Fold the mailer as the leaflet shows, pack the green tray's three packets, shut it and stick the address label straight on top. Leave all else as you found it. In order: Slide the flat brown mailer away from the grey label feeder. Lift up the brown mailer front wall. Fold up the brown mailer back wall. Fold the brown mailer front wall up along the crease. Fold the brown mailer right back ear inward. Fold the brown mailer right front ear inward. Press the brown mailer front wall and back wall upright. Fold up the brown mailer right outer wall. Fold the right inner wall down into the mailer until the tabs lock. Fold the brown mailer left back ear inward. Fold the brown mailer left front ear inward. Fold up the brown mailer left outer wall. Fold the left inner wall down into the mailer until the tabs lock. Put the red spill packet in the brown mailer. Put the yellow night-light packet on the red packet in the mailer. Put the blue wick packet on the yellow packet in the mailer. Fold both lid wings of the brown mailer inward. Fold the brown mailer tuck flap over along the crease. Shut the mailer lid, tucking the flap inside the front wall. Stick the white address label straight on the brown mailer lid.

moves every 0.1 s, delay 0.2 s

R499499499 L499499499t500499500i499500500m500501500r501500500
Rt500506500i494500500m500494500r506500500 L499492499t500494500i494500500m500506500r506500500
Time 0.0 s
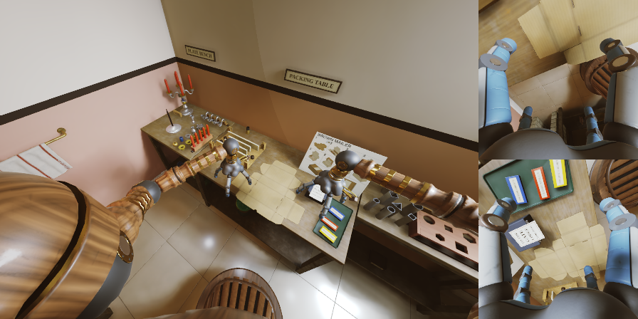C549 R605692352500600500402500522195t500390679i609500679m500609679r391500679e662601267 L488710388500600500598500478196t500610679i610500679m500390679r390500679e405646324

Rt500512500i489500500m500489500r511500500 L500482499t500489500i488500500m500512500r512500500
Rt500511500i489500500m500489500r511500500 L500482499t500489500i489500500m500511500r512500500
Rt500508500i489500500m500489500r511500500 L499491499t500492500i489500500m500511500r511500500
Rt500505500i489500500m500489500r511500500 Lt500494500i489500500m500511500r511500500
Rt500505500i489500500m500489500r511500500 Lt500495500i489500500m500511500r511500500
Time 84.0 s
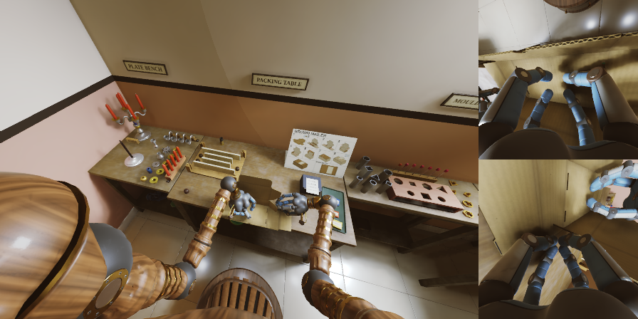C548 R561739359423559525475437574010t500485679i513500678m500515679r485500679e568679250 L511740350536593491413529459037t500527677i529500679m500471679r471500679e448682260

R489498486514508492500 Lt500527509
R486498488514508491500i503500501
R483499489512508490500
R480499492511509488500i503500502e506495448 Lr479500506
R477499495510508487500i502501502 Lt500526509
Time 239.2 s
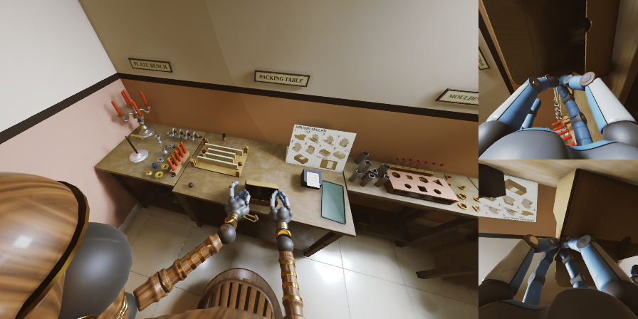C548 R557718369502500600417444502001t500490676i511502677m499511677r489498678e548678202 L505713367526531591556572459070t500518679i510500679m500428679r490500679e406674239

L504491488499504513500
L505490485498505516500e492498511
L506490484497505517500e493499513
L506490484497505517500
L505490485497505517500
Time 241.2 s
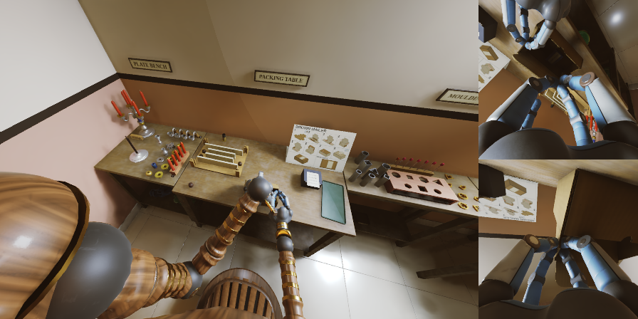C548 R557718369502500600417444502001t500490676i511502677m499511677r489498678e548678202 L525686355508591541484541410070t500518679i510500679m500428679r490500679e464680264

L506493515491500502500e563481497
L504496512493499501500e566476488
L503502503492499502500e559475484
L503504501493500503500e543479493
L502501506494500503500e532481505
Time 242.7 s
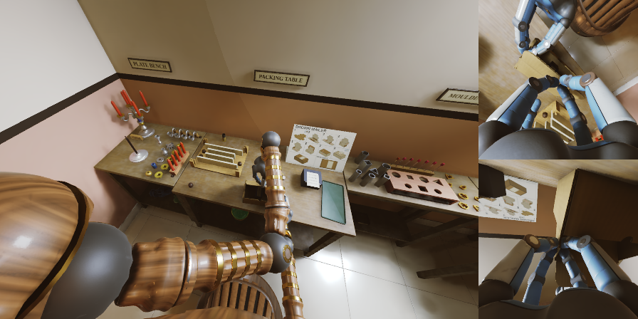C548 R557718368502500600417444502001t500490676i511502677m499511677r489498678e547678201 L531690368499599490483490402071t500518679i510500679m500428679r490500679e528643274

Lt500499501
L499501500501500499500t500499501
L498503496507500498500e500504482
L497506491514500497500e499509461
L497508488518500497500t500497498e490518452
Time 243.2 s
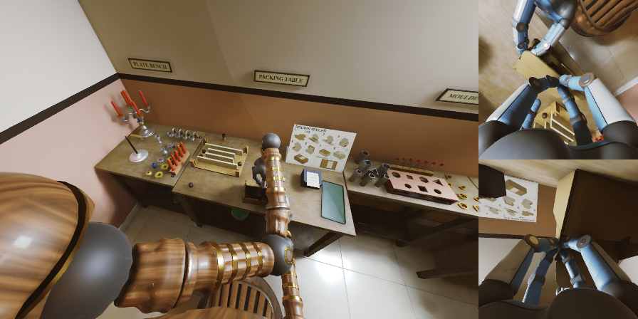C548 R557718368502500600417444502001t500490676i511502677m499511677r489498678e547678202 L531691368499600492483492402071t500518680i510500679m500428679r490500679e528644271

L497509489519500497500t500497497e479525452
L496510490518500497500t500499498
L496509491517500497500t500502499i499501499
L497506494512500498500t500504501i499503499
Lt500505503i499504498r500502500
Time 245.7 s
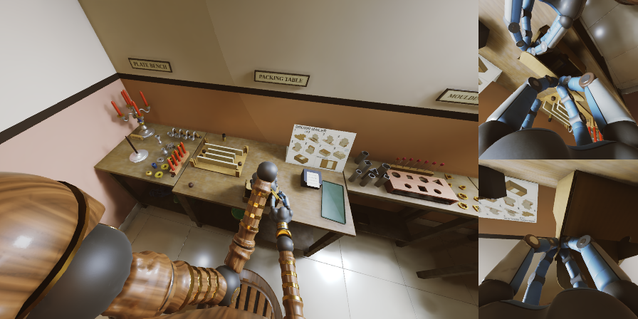C548 R557718369502501600418443502001t500490677i511502677m499511677r489498678e548678202 L530695363506595530483531406068t500516678i511499679m500428679r490500679e487674257

Lt500507502i500499500r501499500
Lt500502499i502497501
L499503498503500500500t500496496i504495503r501499500
L499508495509499499500t500494497i503494503
L498511493513499497500t500493497
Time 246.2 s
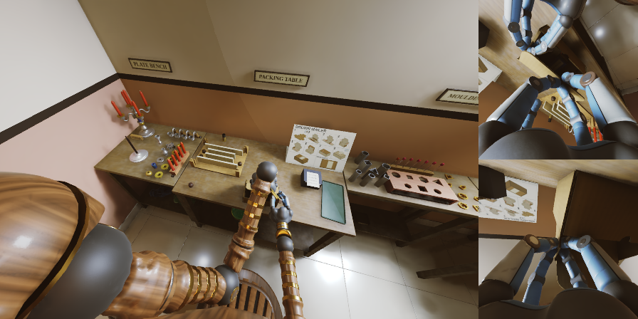C548 R557718369502501600418443502001t500490677i511502677m499511677r489498678e548678202 L530695363506595531484531406076t500523681i508501677m500428679r490499679e486675256

L497511494513500497500t500490496i503500502r499504501
L497510496513501497500t500489496i503506502r498508502
L498511497513500497500t500489496i502511501r497511502
L498513497513500497500e437502523
L499514497514500497500t500499498i499507498r497504500e445498517
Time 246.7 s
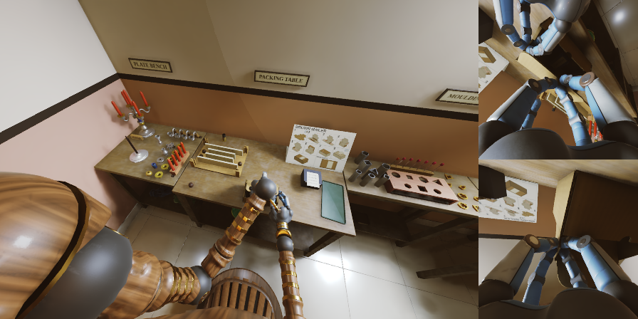C548 R557718369502501600418443502001t500490677i511502677m499511677r489498678e548678203 L530700362508585552486553416071t500518680i510495680m500428679r492497679e451682261

L498515497515500496500t500500497i500507498r497502500e452496511
Rt501525482i462491468m500467474 L499513497511501497500t500503499i500505498r498500500e466496506
R500500499500500500500 L499510498505501499500t500505501i500506499e484498502
L499505500500501500500t500504502i501508501r496504503e500501497
R500499499 L500497502496500501500t500500502i498511501r497507503e512503492
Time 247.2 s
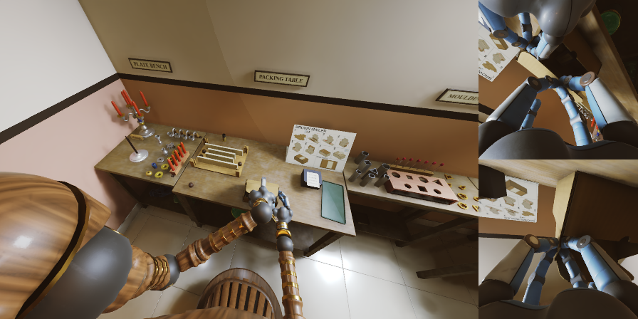C548 R557718369502500600417444502001t500490677i511502677m499511677r489498678e548678203 L530704361512569571489572432070t500517677i509498677m500428679r491497677e431680266

L500494502496500501500e515503492
Lt500497500i501500501r499500501
Lt500494498i503494502r499497500
Lt500492496i505491502r500496499
Lt500492496i505492502
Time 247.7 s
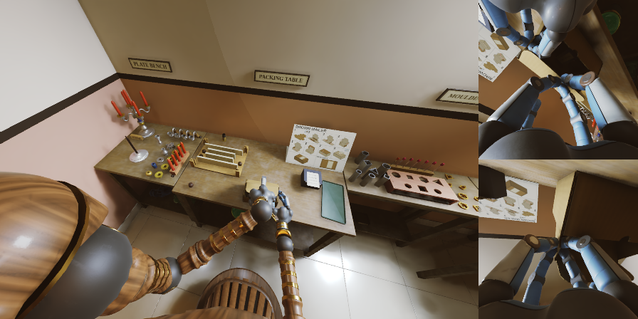C548 R557718369503501600417444502001t500490677i511502677m499511677r489498678e547678202 L530702361512572569488570429072t500519680i508502678m500428679r490501679e435681263

Li505497502r499500501
Lt500498499i502504501r498504502
Rt501520486i468495474m500473481r532502476 L500500500499500500500
Rt500508495i487497492m500489494r513501492 L500501501495500501500
Rt500499500i501500500m500501500r499500500 L500501502491500502500t500505503i495509498r499506501
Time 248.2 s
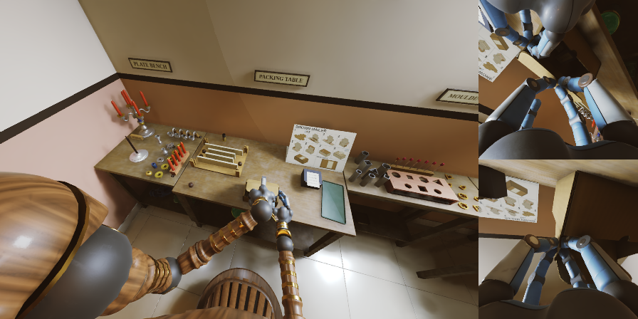C548 R557718369503501600417444503001t500490677i511502677m499511677r489497678e547678202 L530702361512572569488570429067t500514677i513494680m500428679r491497678e436681263

Rt500499500r499500500 L501501502489501502500t500508503i492512496r498508501
Rt500499499i501500499m500501499r499500499 L501501502489501502500t500508503i491512495r497509501
Rt500499499i501499499m499501499r499500499 L500501501493500501500t500504501i493509496
R501498500t500495500i505498500m499505500r496501500 L500501499t500498499i497503498
Rt500488501i514497501m499514500r490502500 Lt500495498i502496501r499504500
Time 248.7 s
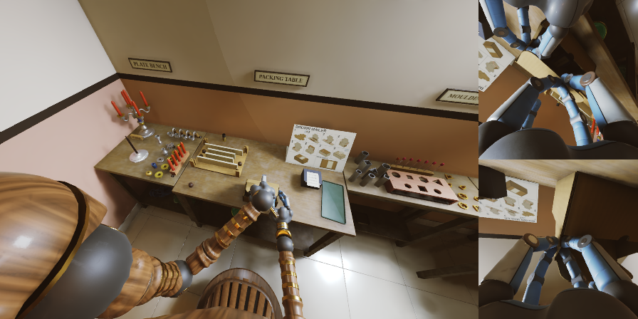C548 R557718369502501600417444502006t500487677i513503677m500513678r486497678e548678202 L530702362511582556486557419076t500523681i506506677m500428679r490502679e448682260

R501498500t500488501i517495501m499517500r489502500 Lt500495498i506490503r500503500
R500499497t500492502i519494502m498517501r492502501 Li510488505r500503500
R499500494i520493504m497516502 Lt500498499i513488506r501505501
R499500485i519493505m495513503 L501505500499501500500i511493505r500507502
R500500476499501500500i519492506m494511503r499500500 Li505502502r499509502
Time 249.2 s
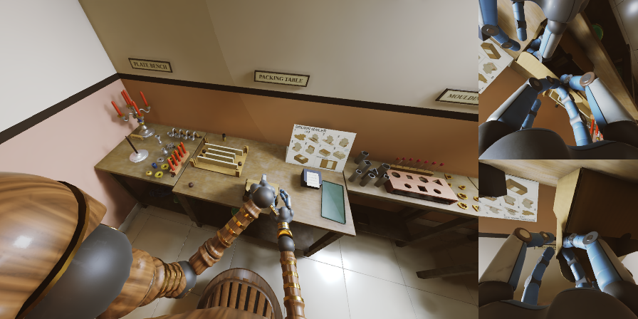C548 R558717368502500600417444501031t500474679i520505674m503525676r475500678e549678201 L530702362510582556486557419071t500518679i512495680m500428679r491498678e449682261

R505498474494503501500i515492505m494507503
R512493478488504502500i501498502m495504503
R516491484484505503500i491502500m495501502 Lt500497499i485512492r494500501
R518491489483506503500i489503499m495498501 Lt500495499i484512492r493500501
R517493492483506503500m500494499 Lt500498499i488507494r493497501
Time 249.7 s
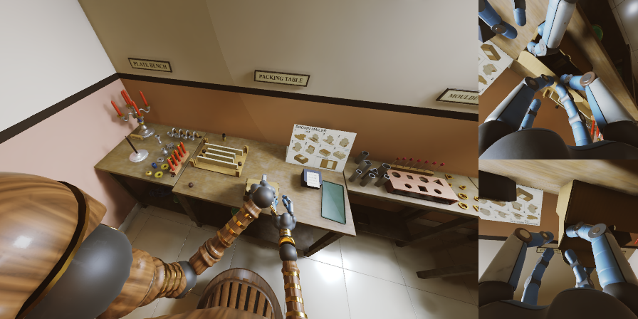C548 R562716357506514599418444512042t500474679i537497680m499535680r474500679e551674187 L530702362510583555485556419071t500519679i518495682m500428679r494501678e449682260

R517494494482505503500i496501499m503493499 Li494503498r494498502
R516494498482504501500i498501499m503494499e517504509 Lt500501500i499500501r497499503
R515494503482502500500e512507519 Li503498502r502501500
R513495510482499499500m501498499 Li504497502r506502499
R509496517482496498500 Li503499501r509503497
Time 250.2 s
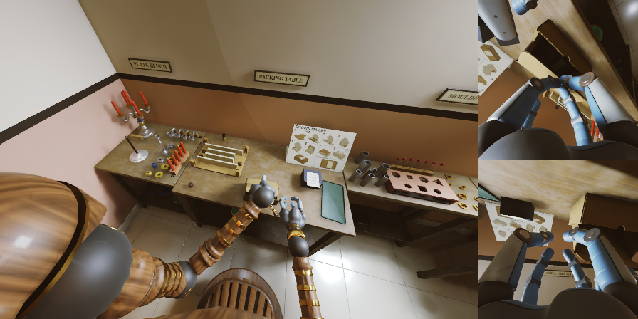C548 R571714354513546588422450538035t500474679i527500679m499528679r473500679e562676189 L530703362510583555485556418071t500518679i507502678m500428679r486499680e448682261

R507497522482493497500 Li503500501r510504497
R506498525483492497500 Li502500500r508504497
R505498526483492497500 Lt500499500i500501500r504503497
R505498525483492496500 Lr497502499
R506498525483492496500 Li498500499r496500500
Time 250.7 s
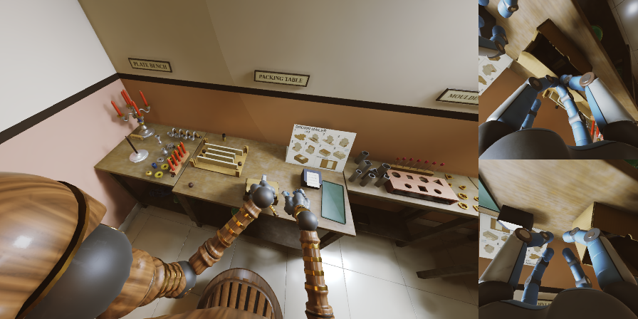C548 R576714364508571570416467543033t500474679i527500679m500527679r473500679e565682215 L530703361510583555485556418071t500518679i511500679m500428679r494501678e448682260

R506499526483492497500 Li497501499r497499501
R505498526484491497500 Lt500499499i497501498
R504498526484491497500 Li497502498r498499501
R503499527484491498500 Lt500499499r497498502
R500501529484490500500 Li500501500
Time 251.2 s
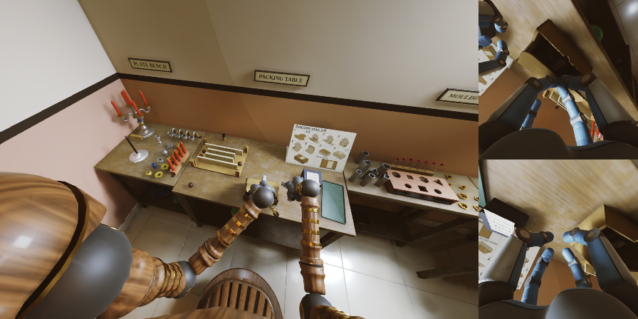C548 R579714378504589546407486535033t500474679i527500679m500527679r473500679e564680249 L530703361510583555485556418070t500517679i509500678m500428679r491500678e448682260

R493504531487489503500 Li501500501r497499503
R486506532490489507500 Li502499501r498501502
R481508530492489510500 Li503499502r498503501
R477509528495489513500 Lt500500501i501500501r499504500
R475510528496489514500 Lr499506499
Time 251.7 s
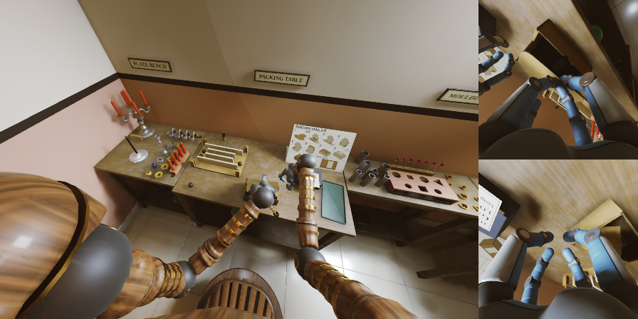C549 R574717394491597522402487518033t500474679i527500679m500527679r473500679e565668279 L530703361510583555485556418069t500517678i510500679m500428679r490498680e448682260

R475511527497489514500 Lt500501501r498506499
R477510525498490513500 Li499500499
R479509522498492512500 Lt500500499r499502499
R481507519498493510500 Lr501499500
R483507514498494508500 Lt500499498r502496500
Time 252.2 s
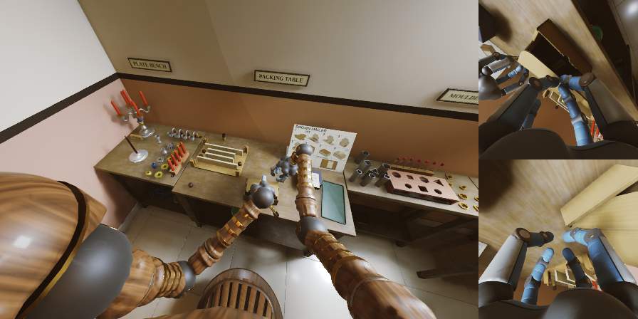C549 R560723408464593509407464500033t500474679i527500679m500527679r473500679e568653301 L530703361510583555485556418071t500518680i510500679m500428679r489503678e448682259

R484507511499495507500 Lr505494499
R484507509500496506500
R484507503500498503500 Lt500500502i501501501r499501501
R484508497500499501500
R484508493
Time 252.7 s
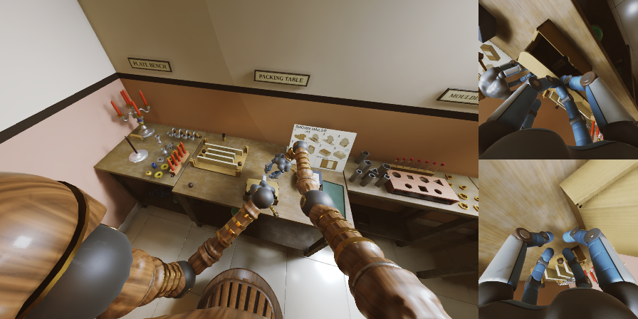C549 R550727415451587500413451492033t500474679i527500679m500527679r473500679e570637315 L530703360510583555485556418070t500517678i509500678m500428679r492497678e448682259

R485506492 Lt500501500i502502501
R485507492
R486507492 Lt500502500
R491505493 Lt500501499
Ri506501502 Lt500500499i502500501
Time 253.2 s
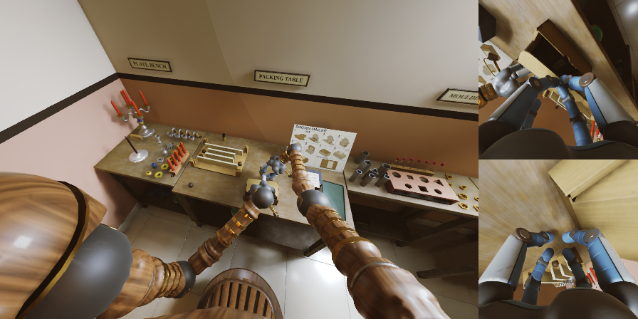C549 R542732412451587500413451491033t500474679i523500677m500527679r473500679e566641312 L530703360510583555485556418071t500518679i510501679m500428679r490500679e448682260

R498502497i508501503
hold
Ri509500504 L500500500501499500500
R498502497i510500504 L500503499507498499500
R497502496i510500504 L500506498514498498500
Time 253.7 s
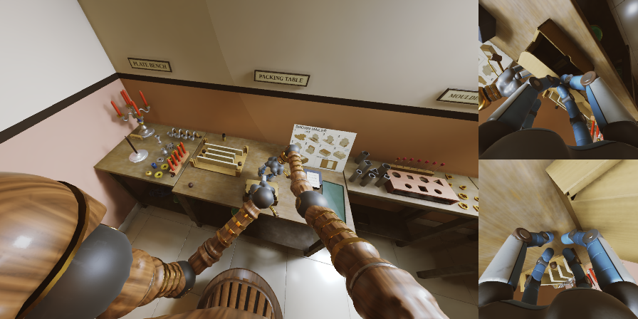C549 R541732412451587499413451491033t500474679i522500677m500527679r473500679e566641312 L530703360510583555485556418072t500519679i510501679m500428679r490500679e448682259

R496503496501500500500i510500503 L500508497517498497500e465498504
R496503496501499501500i511501503 L500509497517498497500
R496503497 L501511497517498497500
R497503497501500500500i511501503 L502513499516499497500
L502515501510499498500
